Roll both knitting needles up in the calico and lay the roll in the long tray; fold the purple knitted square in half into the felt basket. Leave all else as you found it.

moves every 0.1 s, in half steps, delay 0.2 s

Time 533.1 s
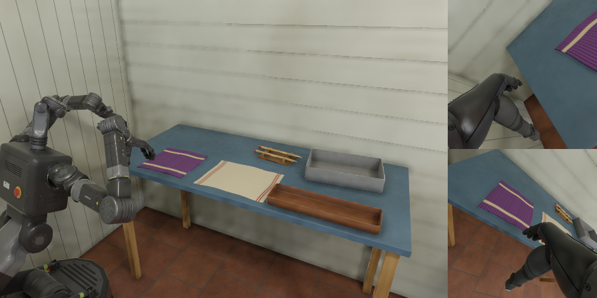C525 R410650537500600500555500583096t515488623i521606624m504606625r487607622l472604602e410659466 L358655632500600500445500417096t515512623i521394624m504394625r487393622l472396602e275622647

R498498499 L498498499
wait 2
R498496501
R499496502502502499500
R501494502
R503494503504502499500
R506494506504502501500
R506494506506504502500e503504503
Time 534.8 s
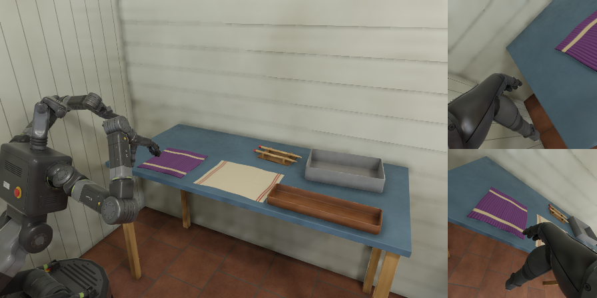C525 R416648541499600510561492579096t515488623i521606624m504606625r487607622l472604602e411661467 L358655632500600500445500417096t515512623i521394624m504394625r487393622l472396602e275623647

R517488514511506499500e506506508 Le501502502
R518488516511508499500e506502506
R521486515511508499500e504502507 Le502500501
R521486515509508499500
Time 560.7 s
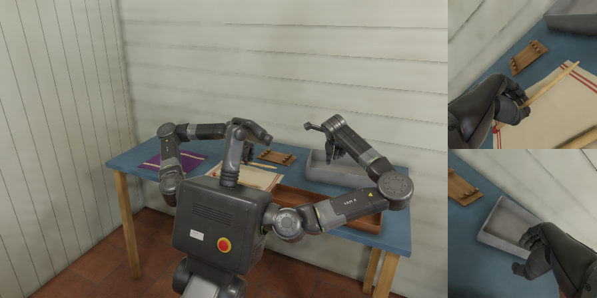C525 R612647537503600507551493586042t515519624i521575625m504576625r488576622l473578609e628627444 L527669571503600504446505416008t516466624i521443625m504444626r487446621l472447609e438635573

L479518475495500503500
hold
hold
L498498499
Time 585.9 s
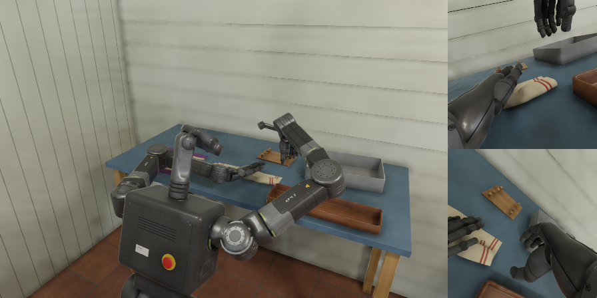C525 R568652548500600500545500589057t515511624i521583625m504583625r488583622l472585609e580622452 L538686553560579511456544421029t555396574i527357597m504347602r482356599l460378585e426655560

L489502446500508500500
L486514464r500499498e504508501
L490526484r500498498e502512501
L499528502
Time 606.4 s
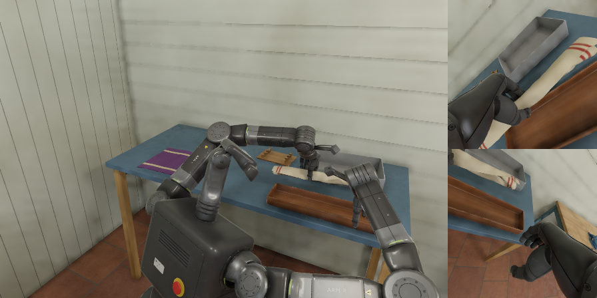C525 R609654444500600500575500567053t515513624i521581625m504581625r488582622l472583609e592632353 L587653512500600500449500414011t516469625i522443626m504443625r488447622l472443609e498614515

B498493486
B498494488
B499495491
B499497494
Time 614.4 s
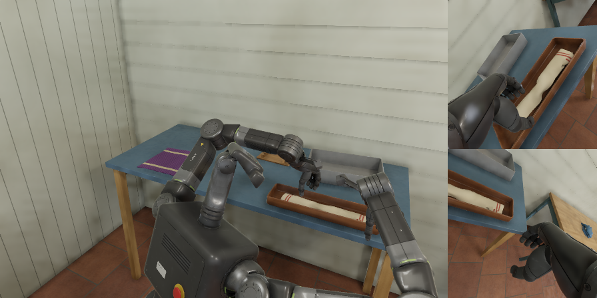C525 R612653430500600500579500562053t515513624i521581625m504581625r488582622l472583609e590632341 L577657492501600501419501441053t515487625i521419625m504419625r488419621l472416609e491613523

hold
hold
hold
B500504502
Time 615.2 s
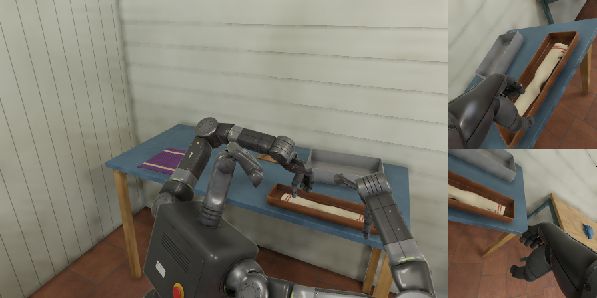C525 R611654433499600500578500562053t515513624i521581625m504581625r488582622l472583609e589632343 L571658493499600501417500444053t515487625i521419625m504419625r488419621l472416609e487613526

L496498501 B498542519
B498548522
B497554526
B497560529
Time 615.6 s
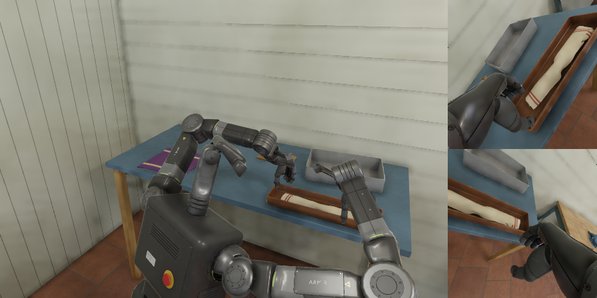C525 R599654452500600500575500566053t515513624i521581625m504581625r488582622l472583609e583632359 L557658510499600500420500440053t515487625i521419625m504419625r488419621l472416609e472613537

B496564530
B497567532
B496571534
B496572535
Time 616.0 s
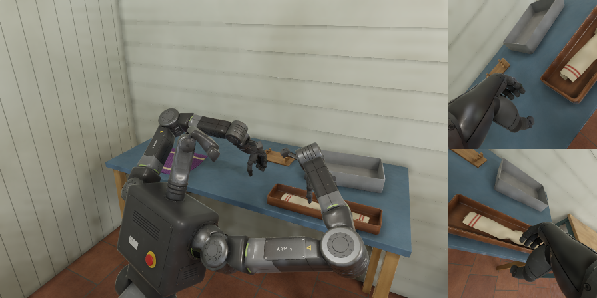C525 R578653482500600500569500572053t515513624i521581625m504581625r488582622l472583609e570632386 L531658536500600500426500433053t515487625i521419625m504419625r488419621l472416609e446613555

B495574535
B496574535
B496575535
B496574535
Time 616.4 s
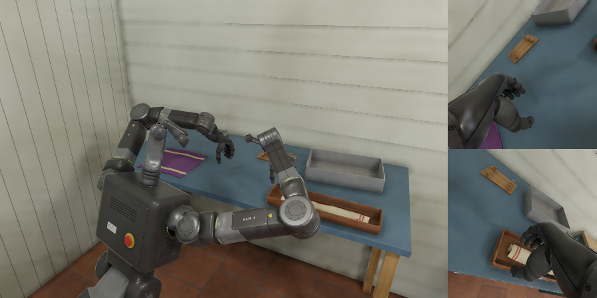C525 R550653515500600500562500579053t515513624i521581625m504581625r488582622l472583609e552632419 L497658565500600500433500426053t515487625i521419625m504419625r488419621l472416609e411613574

B496570534
B496567532
B496564530
B497559528
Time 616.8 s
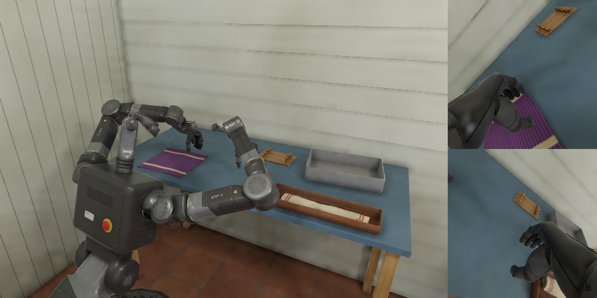C525 R518653546500600500553500585053t515513624i521581625m504581625r488582622l472583609e530632450 L461658590500600500440500420053t515487625i521419625m504419625r488419621l472416609e374613590

B498554526
B498547522
B498542519
B498534516
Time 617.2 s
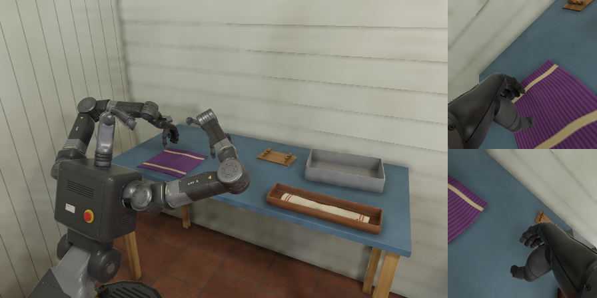C525 R491653567500600500546500589053t515513624i521581625m504581625r488582622l472583609e509632473 L430658606500600500447500415053t515487625i521419625m504419625r488419621l472416609e342613601

B499527513
B499519509
B500511505
hold
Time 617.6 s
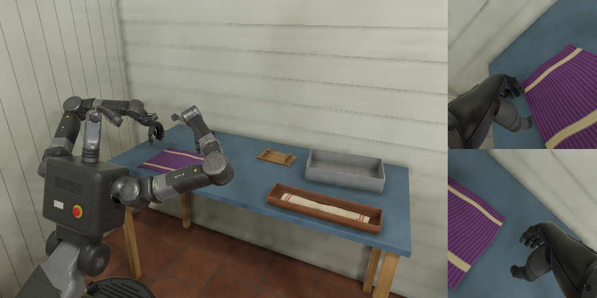C525 R474653578500600500543500590053t515513624i521581625m504581625r488582622l472583609e496632487 L412658615500600500451500413053t515487625i521419625m504419625r488419621l472416609e323613605

hold
hold
hold
hold
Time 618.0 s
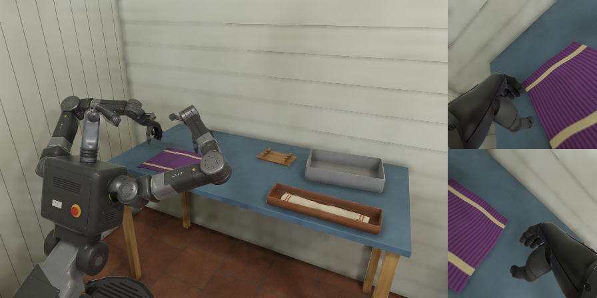C525 R473654579500600500542500591053t515513624i521581625m504581625r488582622l472583609e493632489 L411658615499600500451500413053t515487625i521419625m504419625r488419621l472416609e320613606

R483514509502500501500t500501500i500498500m500499500r500498500l500499500 L501526498500498494500t500499500i500501500m500502500r500502500l500502500
R471532520503498503500t500504500 L509552497499496489500
R460550534505498504500t500501500 L512566495498496487500m500501500r500501500
R454558540505498504500 L512558495498496487500t500499500
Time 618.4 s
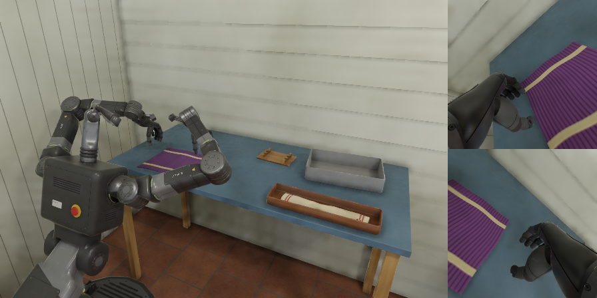C525 R471656580499600501542500591052t515513624i521580625m504580625r488581622l472582609e494632489 L411662615502600500452501412052t515487625i521420625m504420625r488420621l472418609e320614607

R448558540506496506500 L504536495499498491500
R446550540506496506500e499506544 L499512496499498496500
R451536535505498504500 Le501496498
R462522528503498503500 L498496499
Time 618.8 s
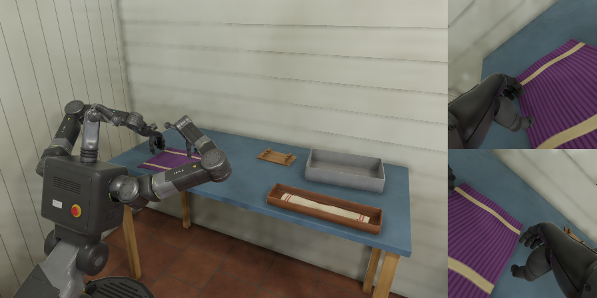C525 R462668589495600504540498592050t515514624i521579625m504580625r488580622l472582609e494633495 L414672615509600499454503411050t515486625i521420625m504421625r488420621l472418609e320620611

R478508516
R490502505502500501500
hold
hold
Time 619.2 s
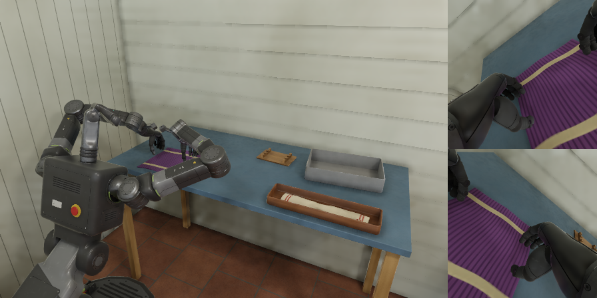C525 R456672594494600506539497592050t515514624i521579625m504580625r488580622l472582609e493632502 L414672615510600499455503411050t515486625i521420625m504421625r488420621l472418609e320619610

hold
hold
R498508499 L498508499
R501526498 L500528500
R501542498 L501544498500502500500
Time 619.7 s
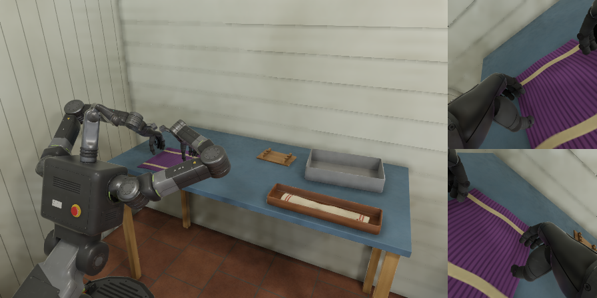C525 R456672594494600507539496592050t515514624i521579625m504580625r488580622l472582609e493632502 L414672615509600499455503411050t515486625i521420625m504421625r488420621l472418609e320619610

R500546500 L501548498
R498538499 L500538500
R498522499 L500522500
R496514499 L498516499
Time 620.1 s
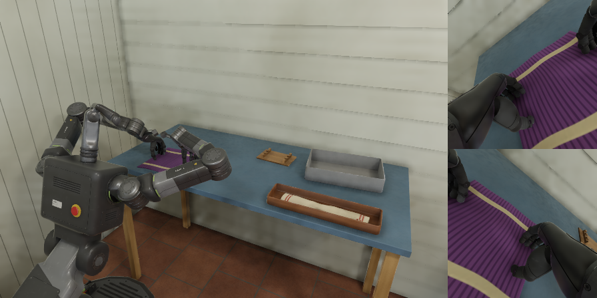C525 R456681594494600507539496592050t515514624i521579625m504580625r488580622l472582609e494635502 L414681615509600499454503411050t515486625i521420625m504421625r488420621l472418609e321622612

L498514499
R500512500t501504501i500495500m500495500r500495500l500495500 L498512501t501495500i500505500m500505500r500505500l500505500
R500510500 L498510501
Ri500495500m500495500r500494500l500495500 Li500505500r500505500l500505500
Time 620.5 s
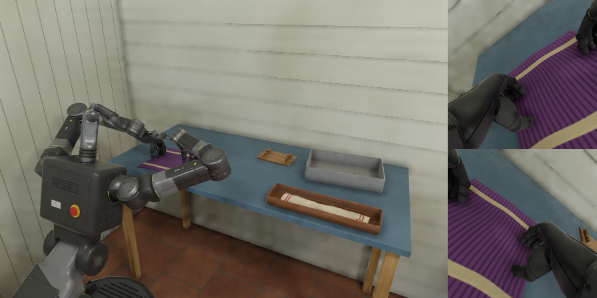C525 R456681594494600507539496592050t514515624i521579625m504579625r488580622l472582609e494635502 L415681614510600499454503411050t515486624i521420625m504420625r488420621l472419609e322624613

R498508499t501505500i500495500m500495500r500494500l500495500 L498508499t500495500i500505500m500504500r500505500l500505500
Ri500495500m500495500r500494500l500495500 L498506499i500505500m500504500r500505500l500505500
R499506498t501506500i500495500m500495500r500494500l500495500 Li500505500m500504500r500505500l500505500
Rt501501500i500495500m500495500r500494500l500495500 Lt501494500i500505500m500504501r500505500l500505500
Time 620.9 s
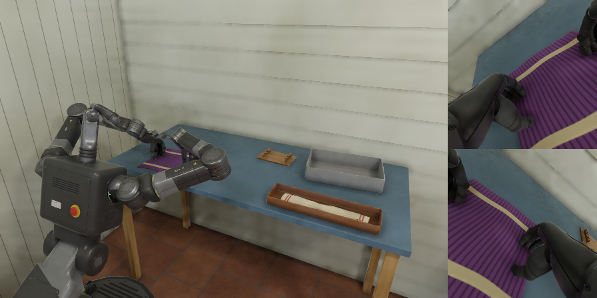C525 R456681594493600506539497592043t514515625i521572625m504573625r488572622l472574609e494635502 L415681614509600498454503411044t515485624i521427625m504426625r488427621l472426609e322624613

Ri500495500m500495500r500494500l500495500 Li500505500m500504501r500505500l500505500
R500504500i500495500m500496500r500494499l500495500 Li500506500m500504500r500505500l500505500
Ri500495500m500496500r500494499l500495500 Lt500493500i500506500m500505500r500505500l500505500
R498506499i500495500m500496500r500494500l501495500 Li500506500m500505500r500505500l500505500
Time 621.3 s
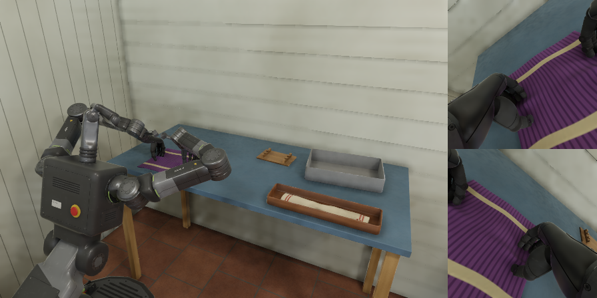C525 R456681594493600506539497592036t515515625i521566625m504567625r488565622l472568609e494635502 L415681615509600498454503411037t515484625i521433626m504431625r488434621l472432609e322624613

Ri500494500m500496501l501495500 Lt500493500i500506500m500505501r500505500l500505500
Ri500494500m500496501r500495500l500495500 L498506501t500492499i500507499m500505500r500505500l500505500
Ri500494500m500495500r500494500l500495500 Lt500492500i500507500m500505500r500505500l500505500
Ri500493500m500495500r500494500l500495500 Lt500492500i500506500m500505500r500505500l500505500
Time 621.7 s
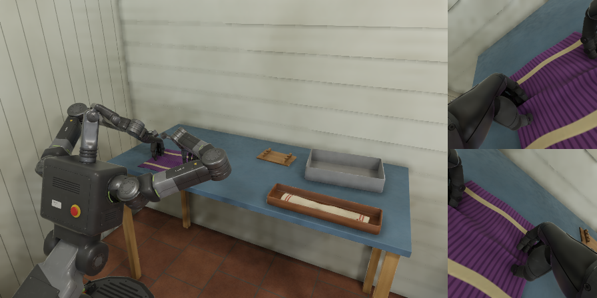C525 R456681594493600507539496592031t515515625i521560626m504562625r488558622l473561609e494635502 L415681614510600499454503411027t515480625i521440626m504437625r488440622l472439609e322624613

Ri500493500m500495500r500494500l500495500 L496506499t500493500i500506500m500504500r500505500l500505500
R499508498i500493499m500495500r500494500l500495500 L496508499t500491499i500507499m500505500r500505500l500505500
Ri500493498m500495500l500495500 Lt500491499i500508498m500505500r500505500l500506500
Rm500495500l500495500 Lt500496499m500505500r500505500
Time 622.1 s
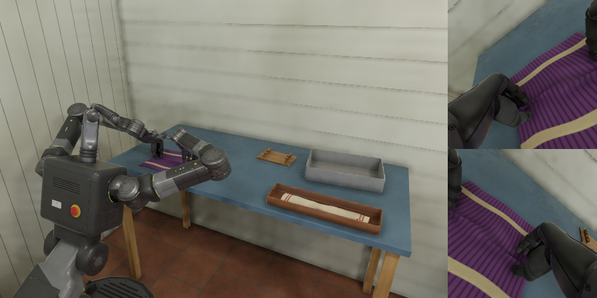C525 R456681594494600507539496592024t515515625i521552626m504556625r488551622l472555609e494635502 L415681614510600499454503411014t515474625i521446626m504443625r488446622l472445609e322624613

Rm500495500 Lm500505500r500505500l501503500
Rm500496500 Lm500505500
Rt500511499i500501500m500501500 Lt501491499m500501500
Rt501518498i499497499m500499499 Lt501484497i499506498m500501499
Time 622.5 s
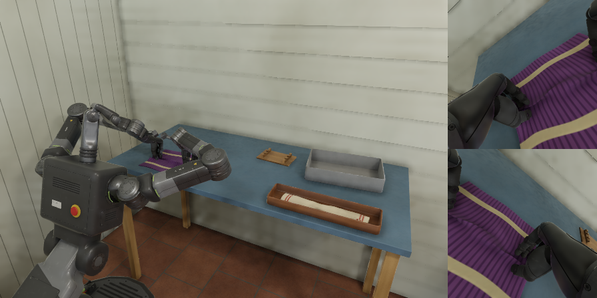C525 R456681594493600507539496592018t515515625i521547624m504549625r488547622l472549609e494635502 L415681615510600499454504411009t515473625i521450625m504447626r487452622l472451609e322624613

R499506498t501524496i499494497m500497498 Lt502478494i499510496m500503497
Rt501522495i499492496m500495498 Lt502479493i499511495m500505497
Rt500518496i499493497m500494499
Lt502482494m500503499
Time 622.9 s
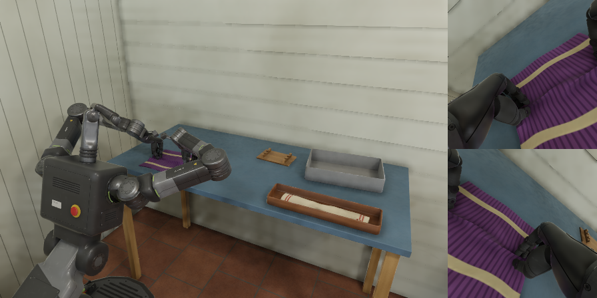C525 R456681594493600507539496592005t517527624i521545623m504549624r488547622l472549609e494635502 L415681615510600499454504411002t515467624i522451625m504449624r487453622l473451609e322624613

Rt500517496
Rt500518495m501496499
hold
Rt500518495
Rm500497498
R498488499500502500500 L498488499
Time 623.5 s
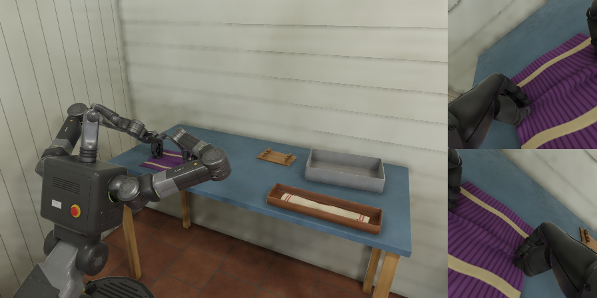C525 R456681594494600507539496592001t517529624i520545624m505545625r488547622l472549609e494635502 L415681615510600499454504411000t516465624i523450625m504450624r488454622l473451609e322624613

R496466501 L498464499
R496444501 L498444499502500501500
R494434498502500499500t500518495 L497436497502500499500
R498426499505500497500e492480500 L497428497505500497500
R501416504509500497500e492482498 L498416501510500495500e492464479
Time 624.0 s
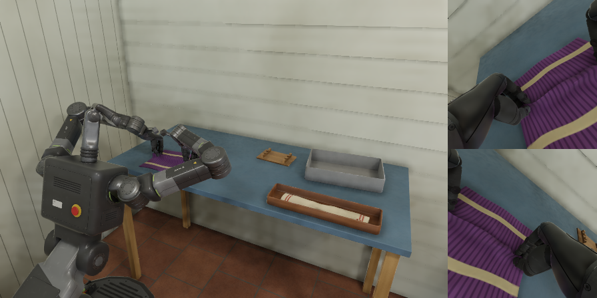C525 R456676595493600507540496592000t517530624i520546624m504545624r488547622l472549609e493632502 L415675615509600499454503411000t516465624i523450625m504450624r488454622l473451609e321621612

R503408509514500494500e490478499 L502406507514500494500
R505406516517500493500e487472502 L506406514515500492500
R512414529517500493500e486474510 L513414527516500490500
R518422543517500491500e488480519 L518422543518500489500
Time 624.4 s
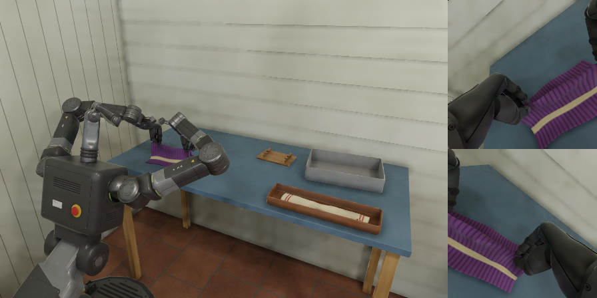C525 R456659596496599513540489591000t517530625i520546624m504545624r488547622l472549609e491628501 L415659615512599506454511412000t516465624i523450625m504450624r488454622l473451609e319614607

R523430553519500491500 L523432555520500489500
R526432558521500492500 L524434558520500489500
R523436553521500492500 L523436553520500489500
R519444546519500491500t500517494 L519442546517500491500
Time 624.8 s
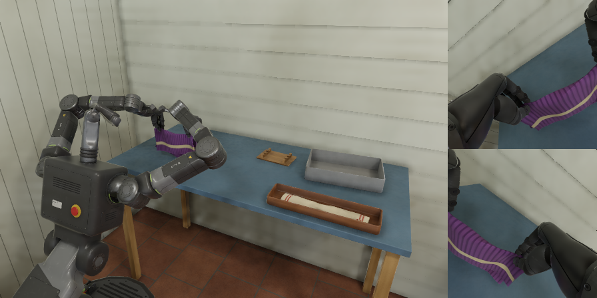C525 R461642604502597525539476589000t517530624i520546624m504545624r488547622l472549609e489623504 L419642624519597518455524414000t516464624i523450626m504450624r488454622l473451609e320611604

R512462529512500493500 L511462531512500493500
R504482514
hold
L496498499
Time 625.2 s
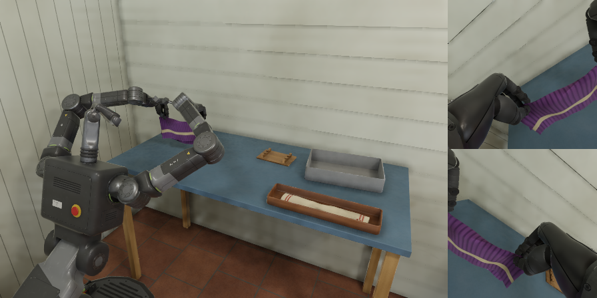C525 R465631614506593537537463585000t517531624i520546624m504545624r488547622l472549609e486620507 L424631634524593529457537418000t516464624i523450626m504450624r488454622l473451609e323610604

hold
hold
hold
hold
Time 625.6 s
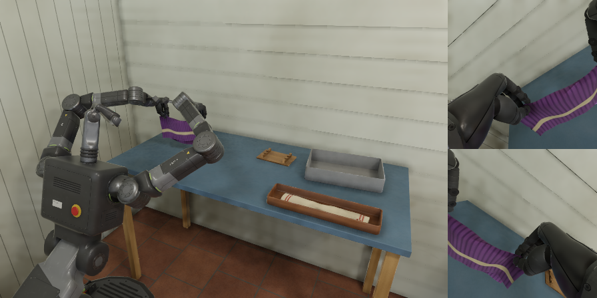C525 R466631615507592538537463585000t517531624i520546624m504545624r488547622l472549609e486620508 L424631634525592529457538418000t516464624i523450626m504450624r488454622l473451609e323610604

hold
hold
hold
hold
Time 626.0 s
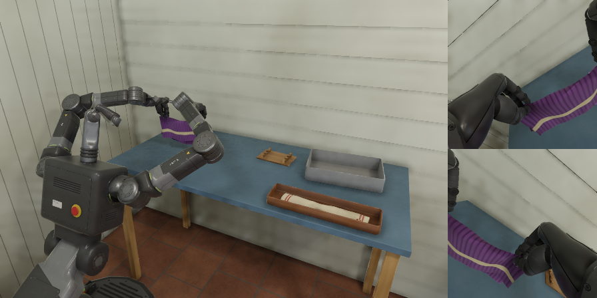C525 R466631615507592538537463585000t517531624i520546624m504545624r488547622l472549609e486620508 L424631634525592529457538418000t516464624i523450626m504450624r488454622l473451609e323610604

hold
hold
hold
hold
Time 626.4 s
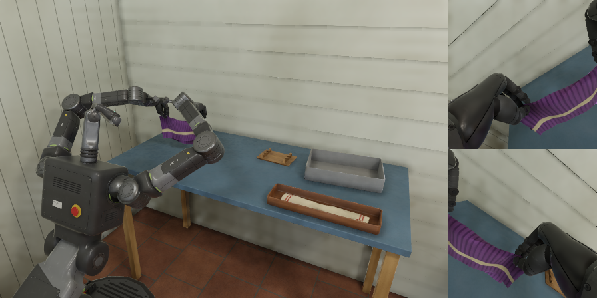C525 R466631615507592538537463585000t517531624i520546624m504545624r488547622l472549609e486620508 L424631634525592529457538418000t516464624i523450626m504450624r488454622l473451609e323610604

hold
hold
hold
hold
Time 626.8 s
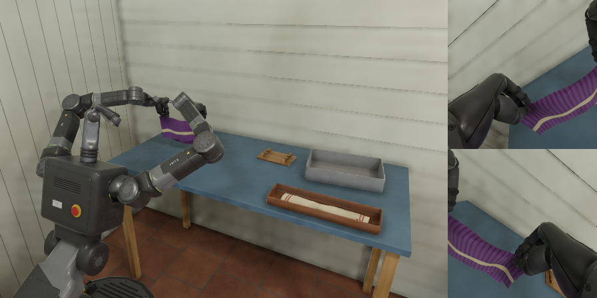C525 R466631615507592538537463585000t517531624i520546624m504545624r488547622l472549609e486620508 L424631634525592529457538418000t516464624i523450626m504450624r488454622l473451609e323610604

hold
B500498500
B500495500
B500490501
R501498496 B500484501
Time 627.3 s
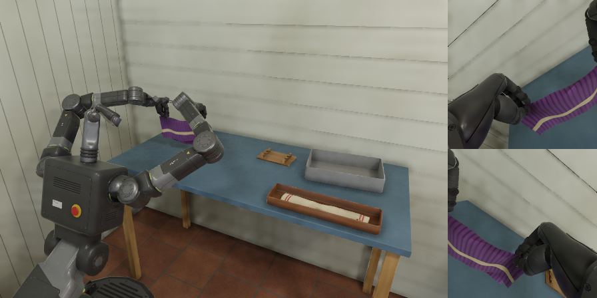C525 R466631615507592538537463585000t517531624i520546624m504545624r488547622l472549609e486620507 L424631634525592529457538418000t516464624i523450626m504450624r488454622l473451609e323610604

B501478501
B501474501
B501469502
B501464502
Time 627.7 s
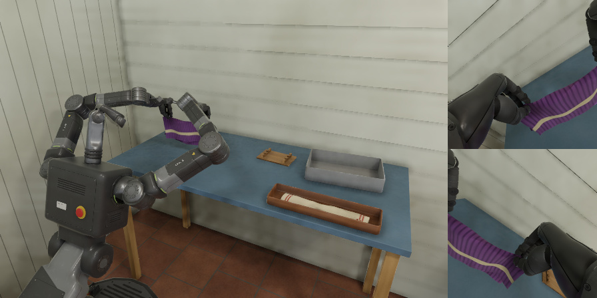C525 R472631612507592538537463585000t517531624i520546624m504545624r488547622l472549609e492620505 L430631632525592529457538418000t516464624i523450626m504450624r488454622l473451609e328610601

B501459502
L501498496 B501455502
B501451503
B502447503
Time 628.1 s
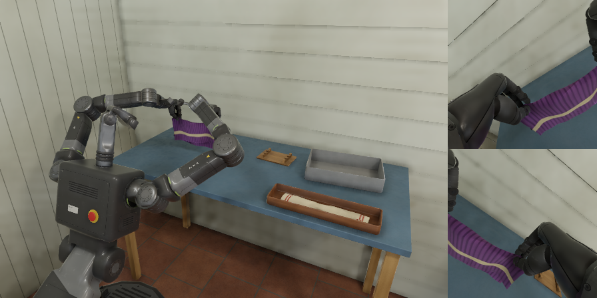C525 R485631607507592538536463585000t517531624i520546624m504545624r488547622l472549609e505620500 L444631626525592529458537417000t516464624i523450626m504450624r488454622l473451609e341610595

B502443503
B502440503
B502437504
B502435504
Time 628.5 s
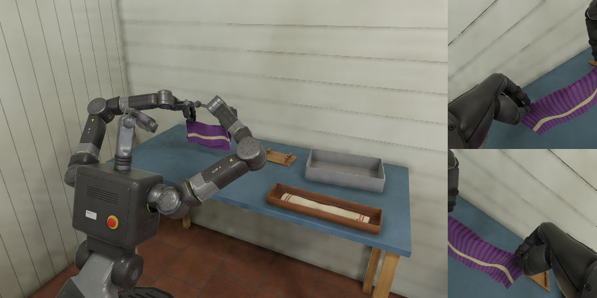C525 R505631599506592538536463586000t517531624i520546624m504545624r488547622l472549609e525620493 L463631618524592530458537417000t516464624i523450626m504450624r488454622l473451609e360610587

B502433504
B502430504
B502428504
B502428504
